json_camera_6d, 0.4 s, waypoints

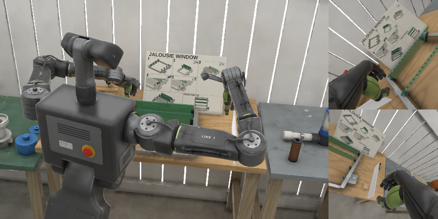R 252 -2 1615, -4 85 53, 36 -48 80, 25, tips 15 27 125, 21 67 125, 4 67 126, -12 67 122, -27 70 109. L -161 -64 1970, -2 74 67, -42 60 -68, 30, tips 15 -25 124, 21 -70 126, 4 -70 125, -12 -70 122, -28 -71 109. Base. Camera 1134, 3 -85 -52
{"right": {"position": [0.252, -0.002, 1.615], "rotation": [-0.931, -0.222, 0.291, 0.364, -0.484, 0.796], "gripper": 0.025, "thumb": [0.015, 0.027, 0.125], "index": [0.021, 0.067, 0.125], "middle": [0.004, 0.067, 0.126], "ring": [-0.012, 0.067, 0.122], "little": [-0.027, 0.070, 0.109]}, "left": {"position": [-0.161, -0.064, 1.970], "rotation": [0.905, 0.299, -0.302, -0.424, 0.601, -0.677], "gripper": 0.030, "thumb": [0.015, -0.025, 0.124], "index": [0.021, -0.070, 0.126], "middle": [0.004, -0.070, 0.125], "ring": [-0.012, -0.070, 0.122], "little": [-0.028, -0.071, 0.109]}, "base": [0.000, 0.000, 0.000]}

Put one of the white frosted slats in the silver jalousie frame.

{"right": {"position": [0.252, -0.002, 1.615], "rotation": [-0.931, -0.220, 0.292, 0.364, -0.485, 0.795], "gripper": 0.025, "thumb": [0.015, 0.027, 0.125], "index": [0.021, 0.067, 0.126], "middle": [0.004, 0.067, 0.126], "ring": [-0.012, 0.067, 0.122], "little": [-0.027, 0.070, 0.109]}, "left": {"position": [-0.306, -0.105, 2.029], "rotation": [0.844, 0.325, -0.426, -0.536, 0.466, -0.704], "gripper": 0.030, "thumb": [0.015, -0.025, 0.124], "index": [0.021, -0.070, 0.126], "middle": [0.004, -0.070, 0.125], "ring": [-0.012, -0.070, 0.122], "little": [-0.028, -0.072, 0.109]}, "base": [0.000, 0.000, 0.001]}
